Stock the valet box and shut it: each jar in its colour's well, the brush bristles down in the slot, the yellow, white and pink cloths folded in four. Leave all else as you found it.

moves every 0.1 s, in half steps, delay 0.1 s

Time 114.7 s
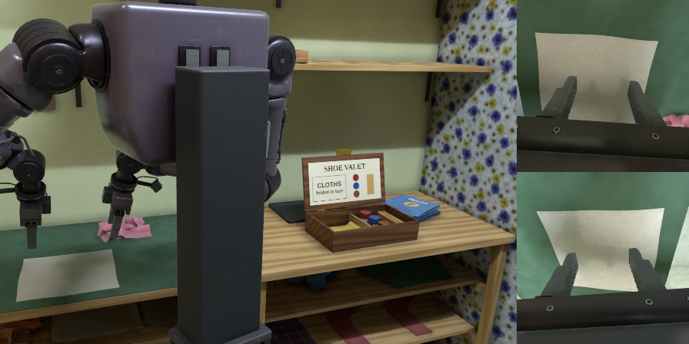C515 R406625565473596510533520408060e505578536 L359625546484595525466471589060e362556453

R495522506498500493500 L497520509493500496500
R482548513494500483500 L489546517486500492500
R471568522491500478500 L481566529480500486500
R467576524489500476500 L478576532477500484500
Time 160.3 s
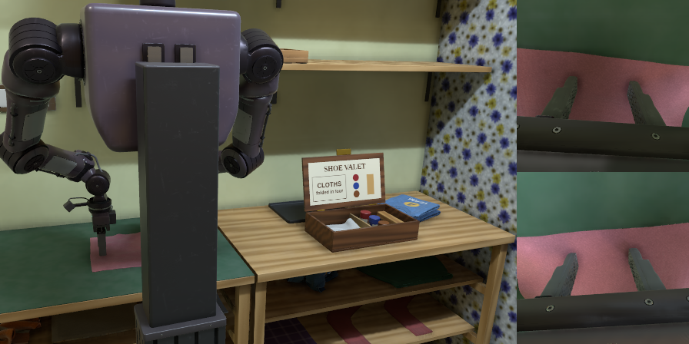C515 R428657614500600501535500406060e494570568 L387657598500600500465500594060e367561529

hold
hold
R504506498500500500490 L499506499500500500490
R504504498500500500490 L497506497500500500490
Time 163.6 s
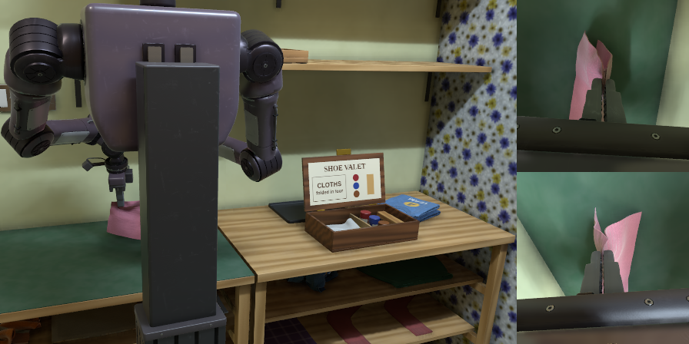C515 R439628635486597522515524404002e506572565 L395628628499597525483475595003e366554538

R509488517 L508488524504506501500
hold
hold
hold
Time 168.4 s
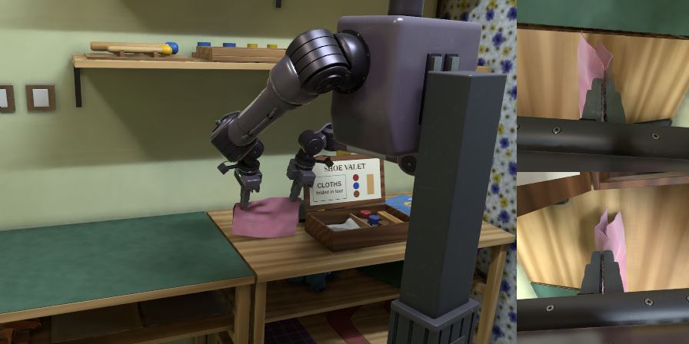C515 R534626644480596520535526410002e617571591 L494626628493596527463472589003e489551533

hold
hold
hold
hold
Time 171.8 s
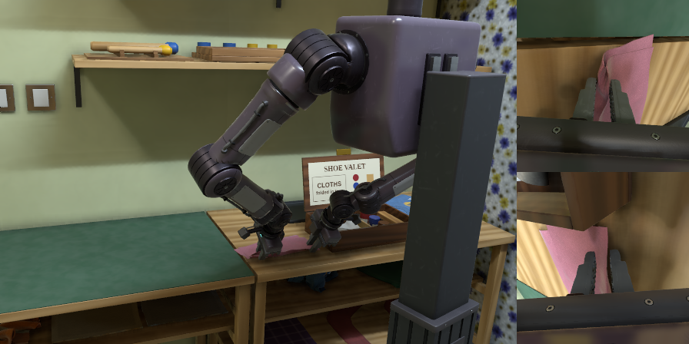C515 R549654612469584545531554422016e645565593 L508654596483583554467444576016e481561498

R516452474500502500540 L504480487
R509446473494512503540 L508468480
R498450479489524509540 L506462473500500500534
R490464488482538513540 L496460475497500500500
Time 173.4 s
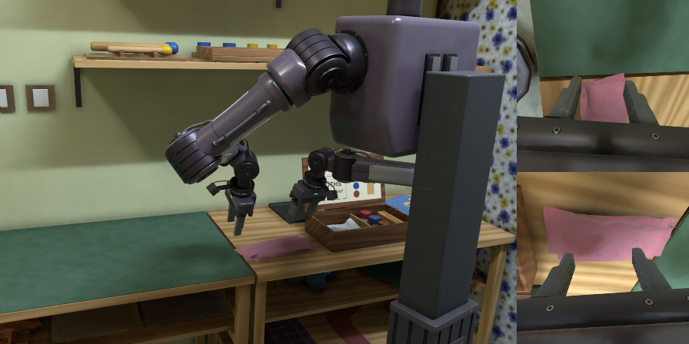C515 R536629606475595520419491442068e632578556 L487627584487594530464467587050e471552491

R486484498485530510500 L483486495494500500500
R494490497492516506500 L493492496
L501496499497500500500
hold
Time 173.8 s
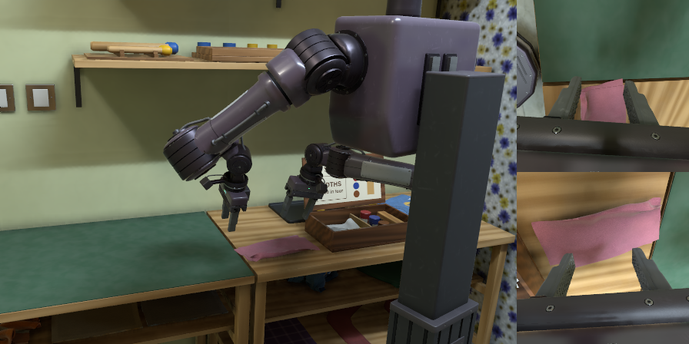C515 R533626606473595516410481460068e625578550 L484625583487595527464470588050e470551492

R503498500500500500500
hold
hold
hold
L504498501
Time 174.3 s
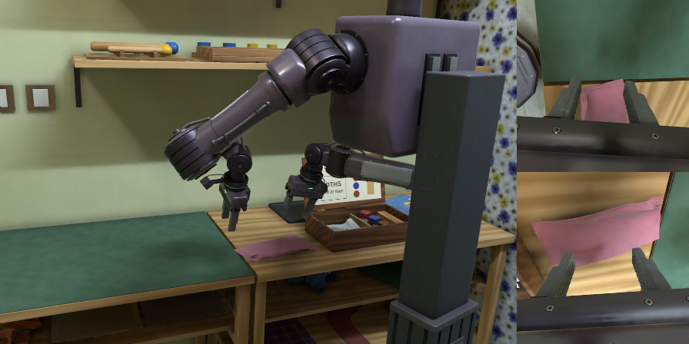C515 R533626606473595516410481460068e625578550 L484625583487596526463471588050e470551493

R503500500
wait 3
L503498500
hold
Re506500511
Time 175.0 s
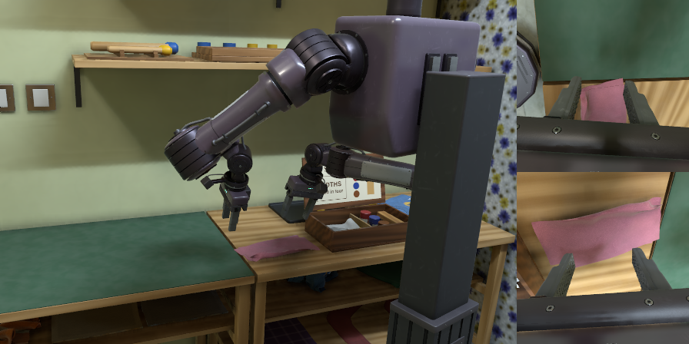C515 R533626606473595516410481460068e625578550 L484625584487596526464471588050e471551493

R497508503498500496500
R488528513495498490500
R474550522491494483500
R464566529488492475500 L500500500
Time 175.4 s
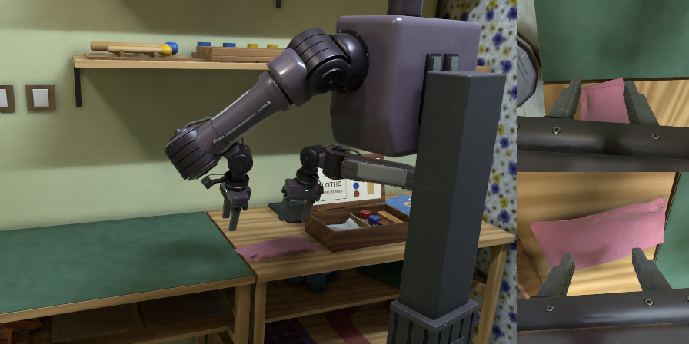C515 R531631608478597513410485459068e623579553 L484625584487596526464471588050e471551493

R461570529486494471500
R467564526486494474500
R477554519489494479500
R486548512494496489500
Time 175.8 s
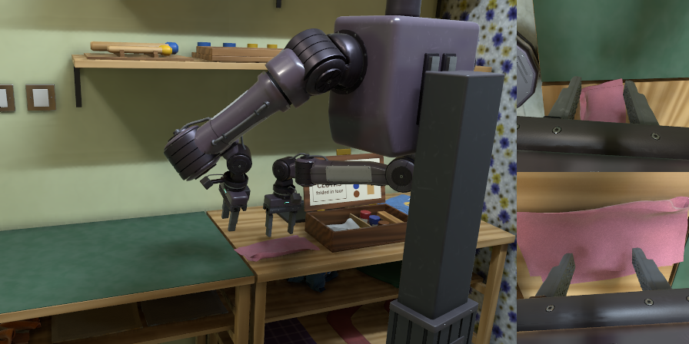C515 R522645614497600502410499456068e603577565 L484625584487596526463471588050e471551493

R493544507
R500540503500500500500
R503532500
R503524500e493496513
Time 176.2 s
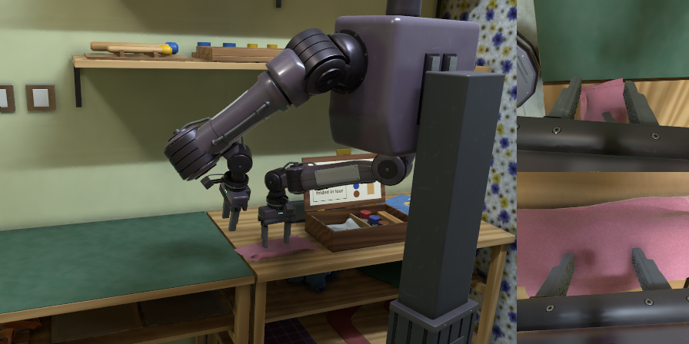C515 R521655615501600500411501455068e595574570 L484625584487596527464471588050e471551493

R503514500
hold
hold
R504506501500500500489
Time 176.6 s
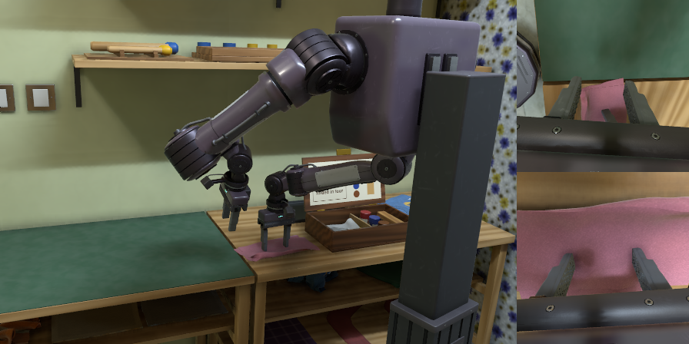C515 R520657615500600501411500454068e594573571 L484625584487596527463471588050e471551493

R503504503500500500490
R503504503501500499490
R503504503
R503504503
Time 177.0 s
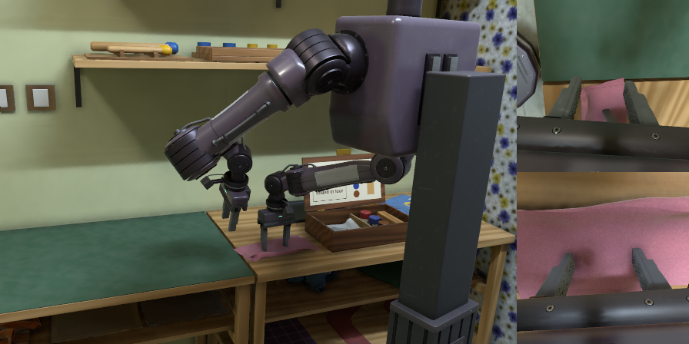C515 R520657616500600501411500454067e594573571 L484625584487596527463471588050e471551493

R504504501499502499490
R506504500500502500490
R507504498501500499490
R507504498501500499490
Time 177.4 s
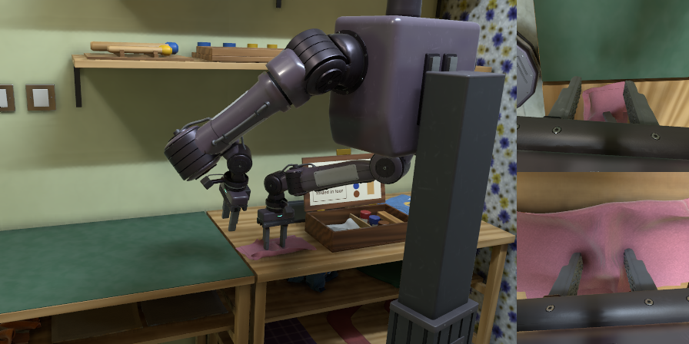C515 R520657616500600500411500455042e594573572 L484625584487596527463471588050e471551493

R507504498500500500490
R507504496500500500490
R507504496500500497490
R507504496500500497490
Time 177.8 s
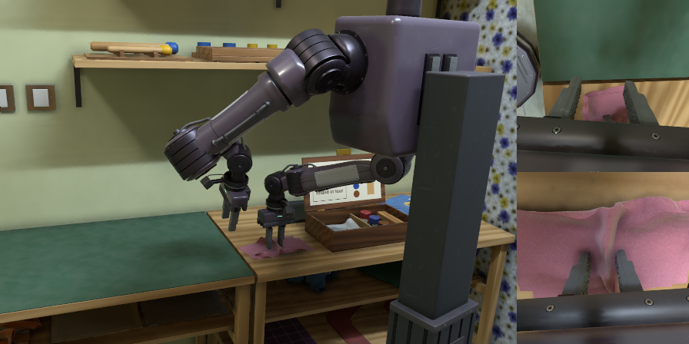C515 R520657616500600501411500455023e594573571 L484625584487596526463471588050e471551493

R508504497500500500490
R508504497500500500490
R508504497500500500494
hold
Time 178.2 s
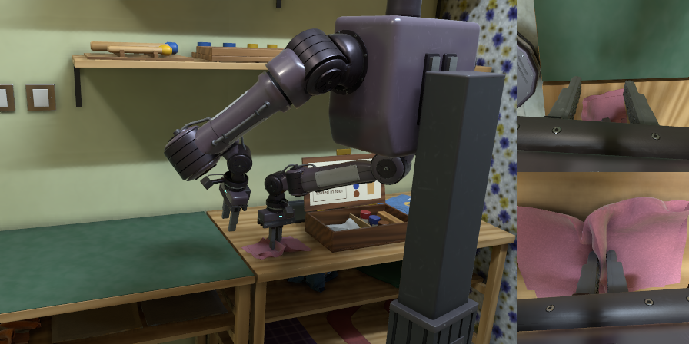C515 R520657616500600501411501455004e594573571 L484625584487596526463471588050e471551493

hold
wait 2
R506478497503500506500
R506450497506500511500
R506422500510500518500
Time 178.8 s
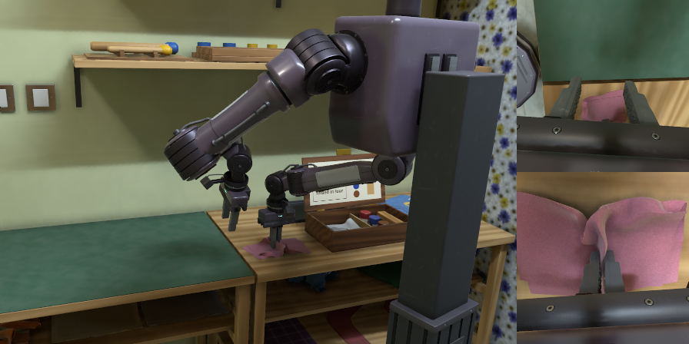C515 R520656616499600502411499455004e596574570 L484625584487596526463471588050e471551493

R511410505513498521500
R529414516515492519500
R548428528515486517500
R565446539514480511500
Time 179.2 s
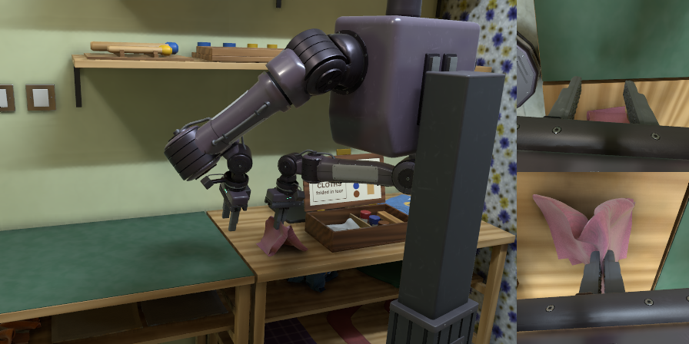C515 R523638617484598511413491452004e609578564 L484625584487596527464471588050e471551493

R572462543513478507500
R565476536510480504500
R549484527509486503500
R527490515
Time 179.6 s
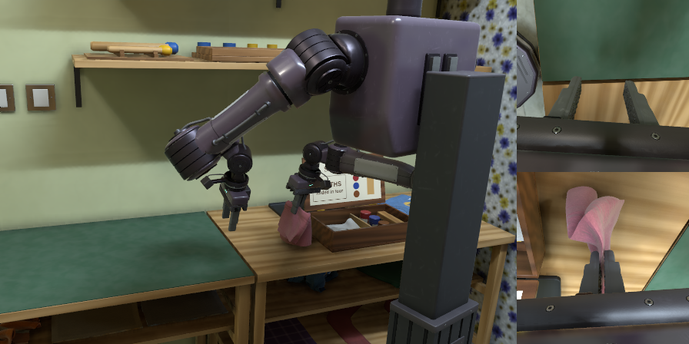C515 R535629625477596516421491440004e619579557 L484625584487596526463471588050e471551493

R510496504501498499500
hold
hold
hold
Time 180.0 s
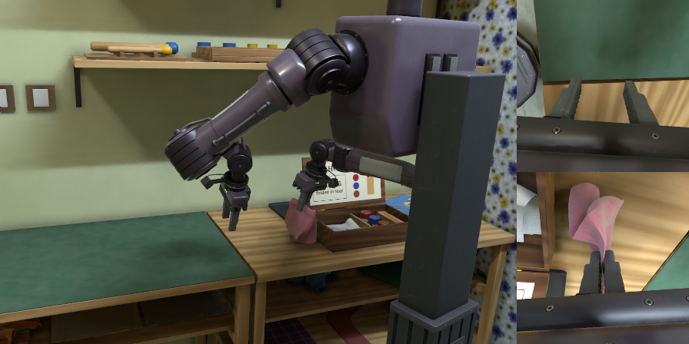C515 R540628627476595518424493436004e620579555 L484625584487596526463471588050e471551493

hold
hold
hold
hold
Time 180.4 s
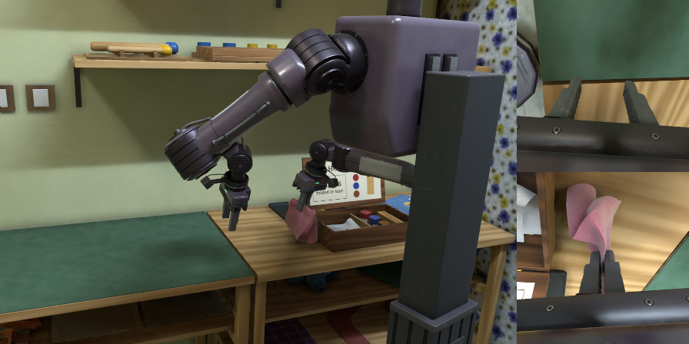C515 R540628627476595518424493436004e620579556 L484625584487596526464471588050e471551493

hold
hold
hold
hold
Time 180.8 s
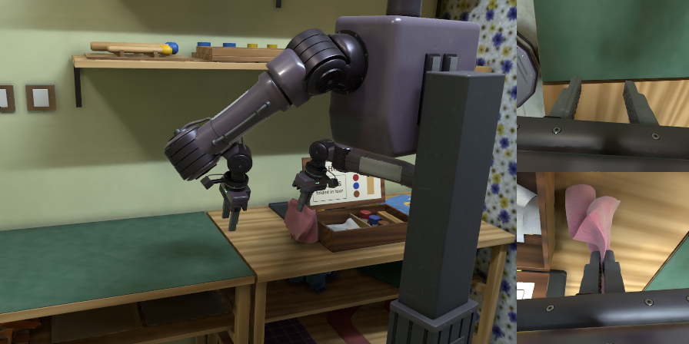C515 R540628627476595518424493436004e620579556 L484625584487596526464471588050e471551493

hold
hold
hold
hold
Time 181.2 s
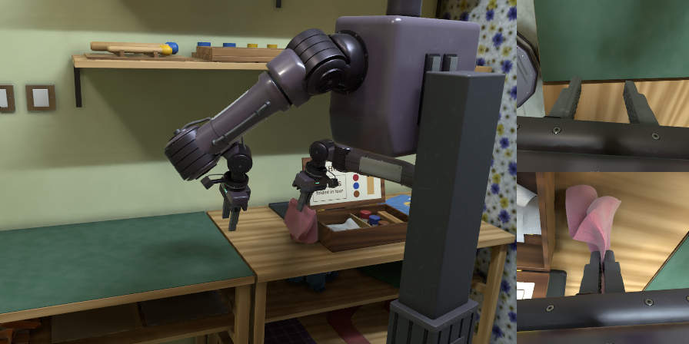C515 R540628627476595518424493436004e620579556 L484625584487596526464471588050e471551493

hold
hold
hold
hold
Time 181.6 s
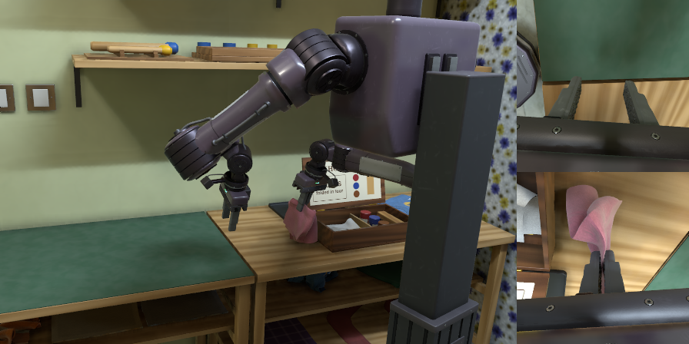C515 R540628627476595518424493436004e620579556 L484625584487596526463471588050e471551493

hold
hold
hold
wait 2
R527508509499500504500
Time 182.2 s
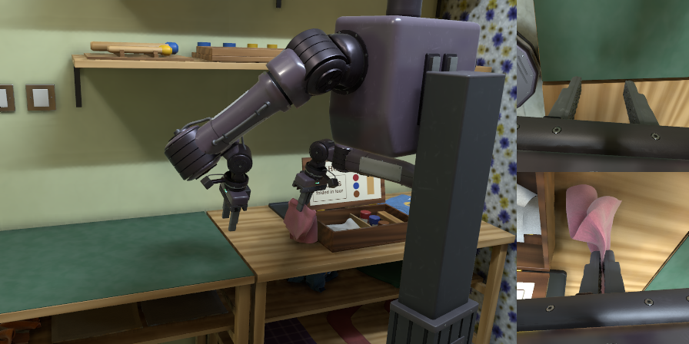C515 R540628627476595518424493436004e620579556 L484625584487596526464471588050e471551493

R553516520497500506500
R569520523496500504500
R576522528496502504500
R577524529497502506500
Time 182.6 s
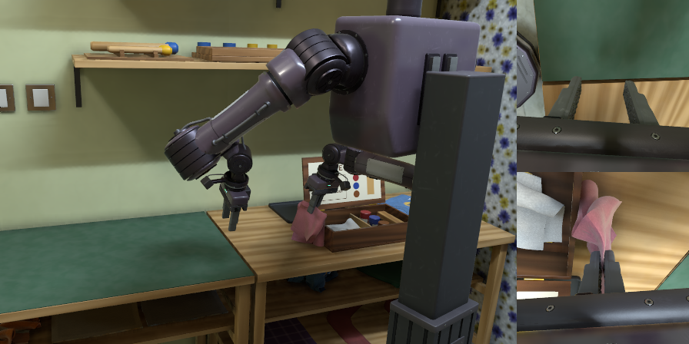C515 R552631632473595516424489436004e618578549 L484625584487596526464471588050e471551493

R574526526496500504500e476498496
R570528525497500503500e488500516
R566528526497502503500e496502524
R564526525497500503500e494504527
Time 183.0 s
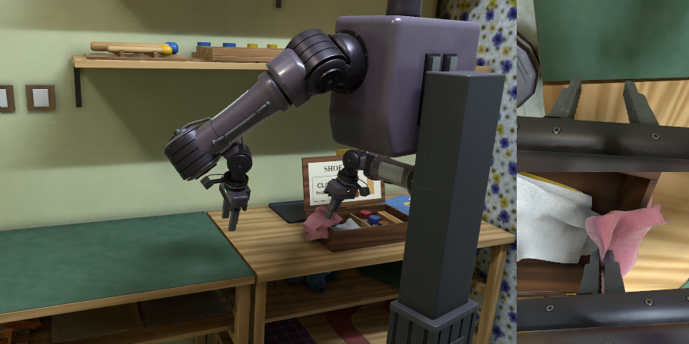C515 R567638638470594514424484437004e613578547 L484625584487596526463471588050e471551493

R566526526497500503500e492504529
R564526525497500503500
R562526525497500503512
R556524522
